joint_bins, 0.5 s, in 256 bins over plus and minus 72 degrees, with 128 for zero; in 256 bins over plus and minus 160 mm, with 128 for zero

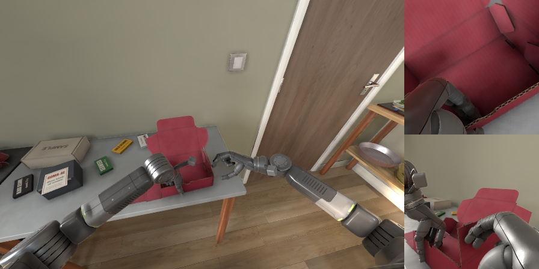R joints 14 54 -24 102 123 -38 -34, 439 -182 897, 0 77 -64, 80 38 46, 42, tips 15 18 124, 24 75 126, 6 75 125, -10 40 66, -21 39 60. L joints 52 17 -65 97 38 -86 70, 444 -21 814, -30 -20 -93, -95 2 30, 0, tips 16 -32 124, 23 -45 123, 6 -45 121, -10 -43 56, -22 -42 51. Torso joints 288. Base. Head -14 37. Camera 95 -22 1390, 75 -19 -63, -24 -97 1

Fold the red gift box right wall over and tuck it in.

126 109 132 116 134 114 102 115 128 128 128 128 128 128 128 129 128 128 128 128 128 128 128 128 128 128 128 128 128 128 0 128 128 128 128 128 128 128 128 128 128 128 128 128 128 128 128 128 128 128 128 128
